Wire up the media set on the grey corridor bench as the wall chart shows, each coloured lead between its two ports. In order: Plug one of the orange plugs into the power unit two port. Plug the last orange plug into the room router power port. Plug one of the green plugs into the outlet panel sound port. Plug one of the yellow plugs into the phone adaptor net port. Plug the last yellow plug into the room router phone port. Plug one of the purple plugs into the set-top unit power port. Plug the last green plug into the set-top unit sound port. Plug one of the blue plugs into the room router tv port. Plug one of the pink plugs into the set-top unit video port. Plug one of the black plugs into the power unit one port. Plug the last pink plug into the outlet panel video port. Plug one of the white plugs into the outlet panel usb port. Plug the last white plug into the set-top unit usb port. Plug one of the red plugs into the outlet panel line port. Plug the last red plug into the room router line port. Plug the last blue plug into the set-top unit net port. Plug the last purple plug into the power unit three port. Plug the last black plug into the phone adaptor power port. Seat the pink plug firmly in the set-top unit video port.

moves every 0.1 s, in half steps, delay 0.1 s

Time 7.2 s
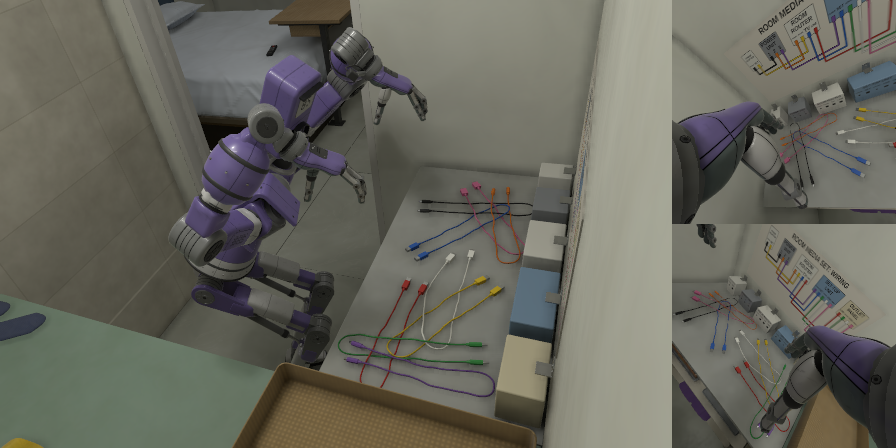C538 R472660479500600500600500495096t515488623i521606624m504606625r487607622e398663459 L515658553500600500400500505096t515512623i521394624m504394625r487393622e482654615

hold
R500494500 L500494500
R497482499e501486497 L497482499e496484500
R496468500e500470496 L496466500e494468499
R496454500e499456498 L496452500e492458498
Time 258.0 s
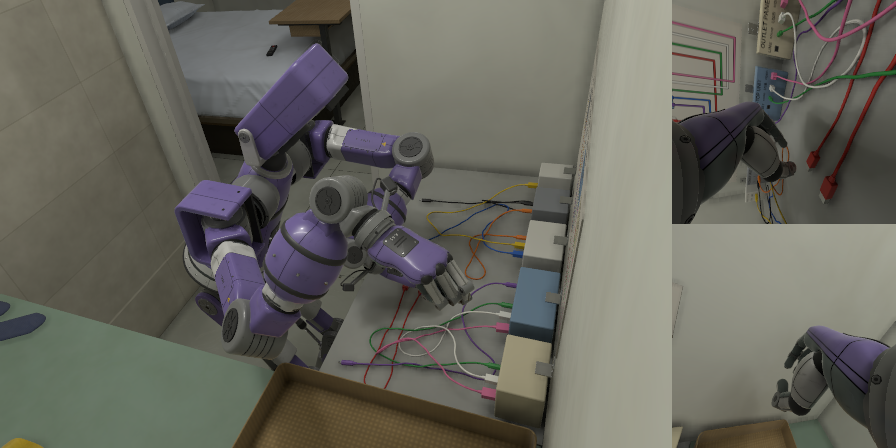C538 R518640376540589477554457428010t517529607i518565608m507543574r490541566e437665394 L515740484540573556415505553015t515474624i515433625m506456575r490459566e519672521

hold
hold
hold
L499500498
hold
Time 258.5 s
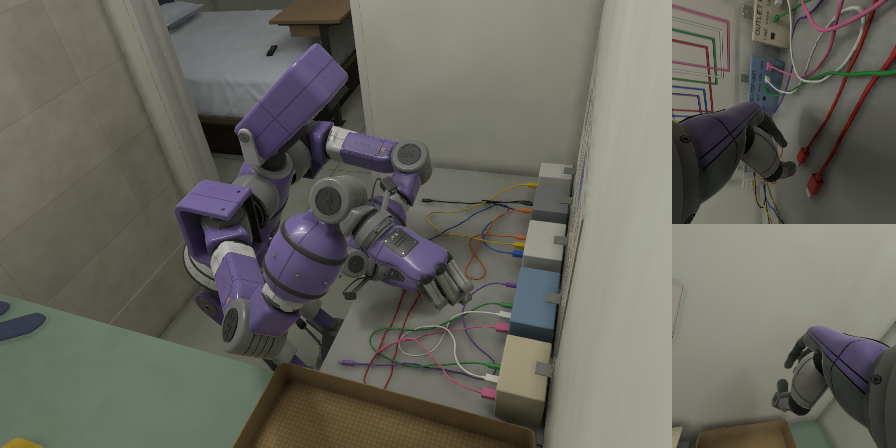C538 R518640376540589477554457428010t517529607i518565608m507543574r490541566e437665394 L514741484538573557414505550015t515474624i515433625m506456575r490459566e518673521

L500504500
L509522505
L515540509498502501500
L512542508
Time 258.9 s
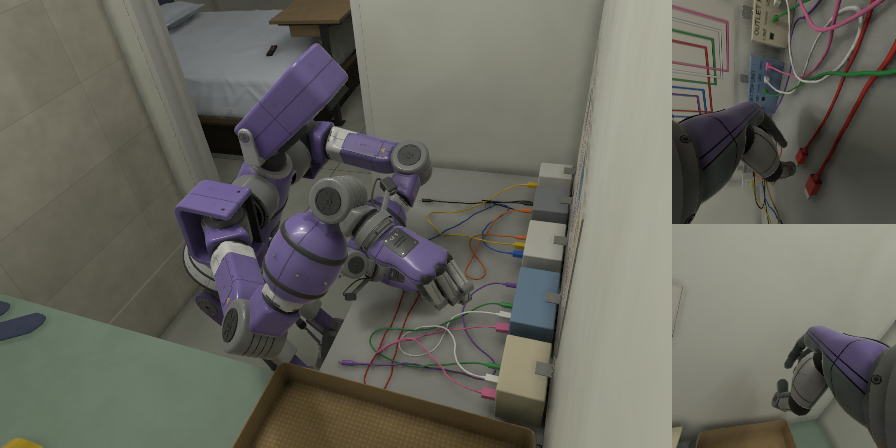C538 R518640376540589477554457428010t517529607i518565608m507543574r490541566e437665394 L515744485538573557414505550015t515474624i515433625m506456575r490459566e518676522

L503532503
L500518500
hold
Lt503501501
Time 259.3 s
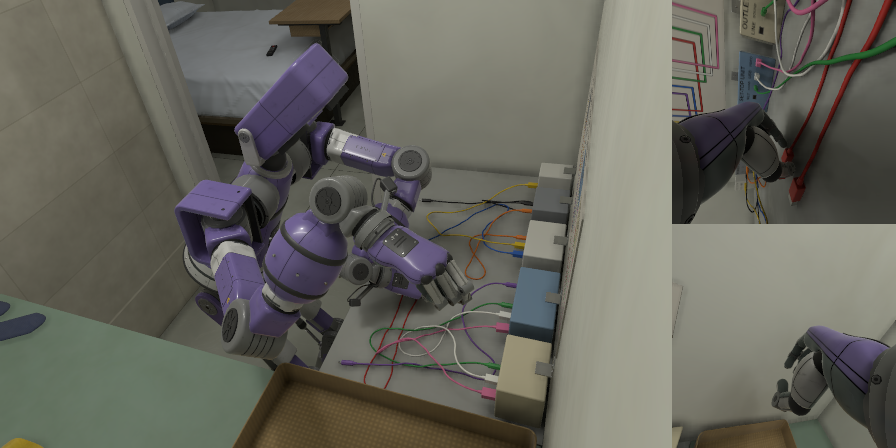C538 R518640376540589477554457428010t517529607i518565608m507543574r490541566e437665394 L516749485538573556414506551014t512473624i515433625m506456575r490459566e518678522

Lt503498501i500502500
Lt503496501i500505500
Lt503495500
Lt503494500i500505500
Lt503493500i500505500
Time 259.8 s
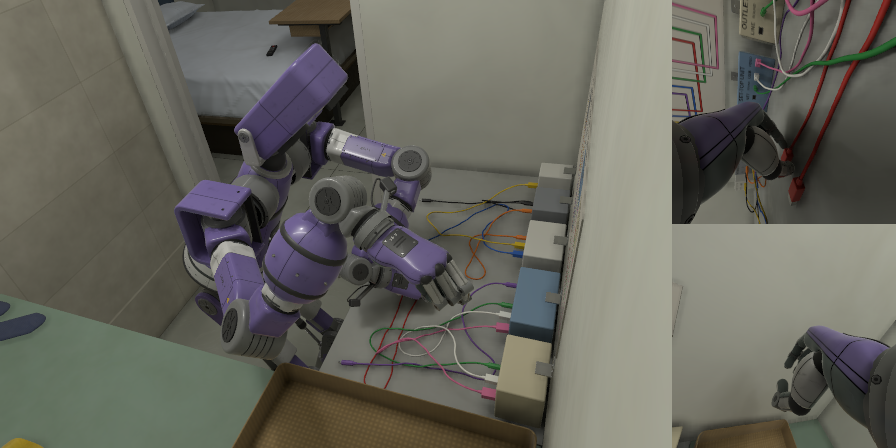C538 R518640376540589477554457428010t517529607i518565608m507543574r490541566e437665394 L516749485538573557414505551010t512471625i515436626m506456574r490459566e518678522

Li501506500
Lt503494500i501506500
Lt503494500i501508500
Lt503496499i501505499
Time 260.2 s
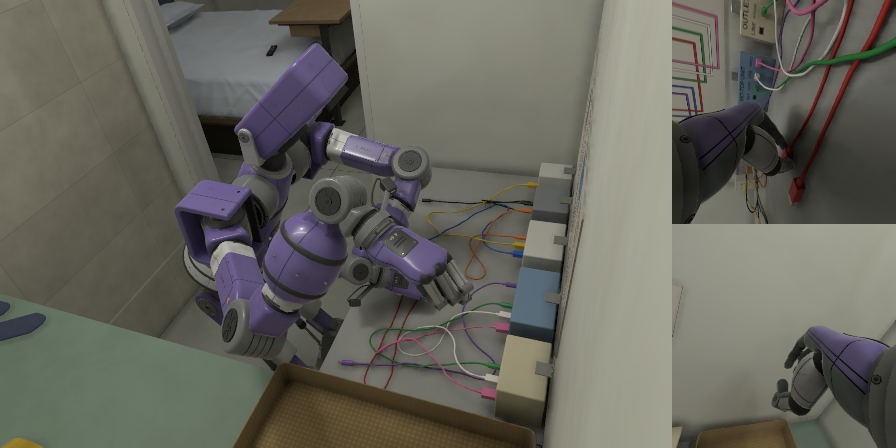C538 R518640376540589477554457428010t517529607i518565608m507543574r490541566e437665394 L516749485538573556414506551004t512467625i515439627m506456574r490459566e518678522

Lt503492497i502510496m500500498r500500499
Lt503487495i502514494m500500497r500500497
Lt504486495i503516494
L499502503t503486496m500500497r500500497
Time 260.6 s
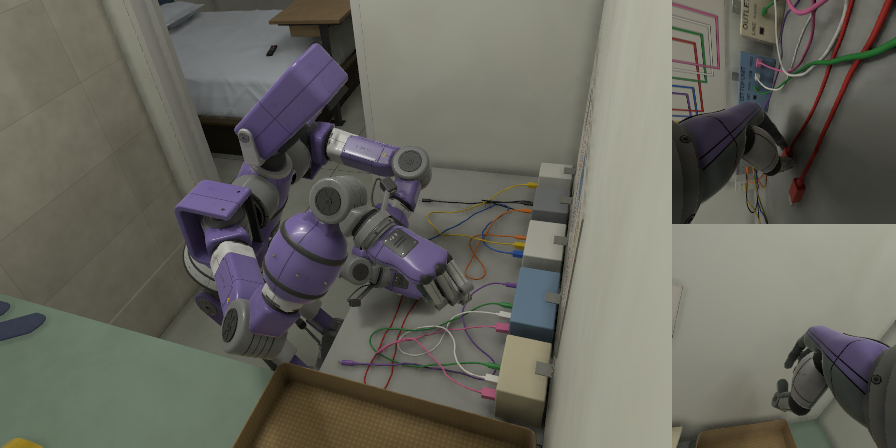C538 R518640376540589477554457428010t517529607i518565608m507543574r490541566e437665394 L516749485539573556414506551002t513465624i515440626m506456572r490459564e518678522

L499496503t503487496m500500497r500500497
L499486503m500500497
L500468500t502489497i502513496m500500497r500500497
L500454500t502493498i501508497m500500497r500499497e505462502
